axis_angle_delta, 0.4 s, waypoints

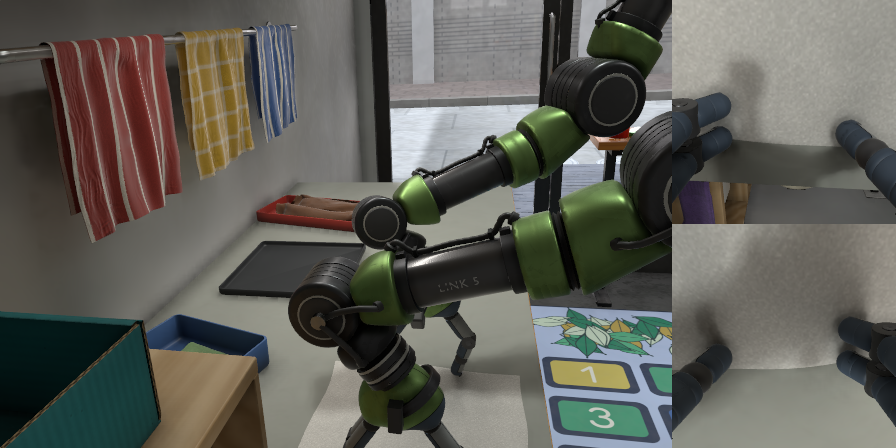R 472 -37 18, 1 0 -100, 100 -3 1, 66, tips 0 -42 145, 12 41 146, -12 41 146. L 478 209 17, 1 0 -100, -100 3 -1, 65, tips 0 42 145, 12 -40 146, -12 -40 146. Base. Camera 397 729 515, 24 -91 -33, -97 -24 -6

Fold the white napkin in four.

right position: 0.0 0.2 -0.2; rotation: 0.93 -0.34 0.10 0.2; gripper: 6.6; thumb: 0.0 0.1 0.0; index: 0.0 0.0 0.0; middle: 0.0 0.0 0.0
left position: 0.0 -0.2 -0.2; rotation: 0.42 0.90 -0.09 0.2; thumb: 0.0 0.1 0.0; index: 0.0 0.0 0.0; middle: 0.0 0.0 0.0
base: 0.0 0.0 0.0
